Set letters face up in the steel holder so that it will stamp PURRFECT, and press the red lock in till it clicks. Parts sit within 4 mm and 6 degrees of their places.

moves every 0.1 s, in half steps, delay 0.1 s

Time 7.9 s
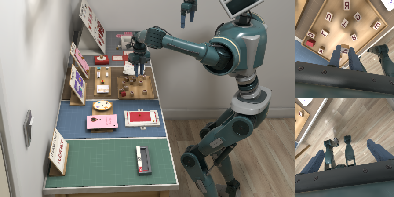C531 R563695788500600501548499588110e622655831 L497747725499600501581500558021e514666656

L506502390500438500500e527526387
L506500390500438500500e537524388
L506500388498438500500e545536390
L506500388498438498500
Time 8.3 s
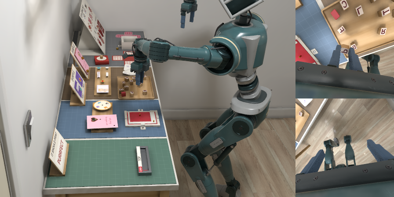C531 R563695788500600501548499588110e622655831 L499747702499600501548500588021e520671632

L508502388500438498500
L508500390500438500500
L508500390498438500500
L506500388498438500500
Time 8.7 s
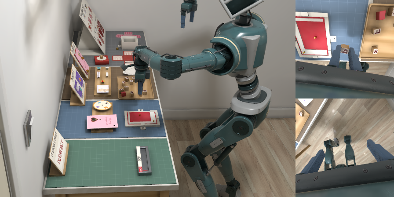C531 R563695788500600501548499588110e622655831 L500747679499600501505499600021e532679611

L504500389498438500500
L506500390500438500500
L506500388500438500500
L506500388498440500500
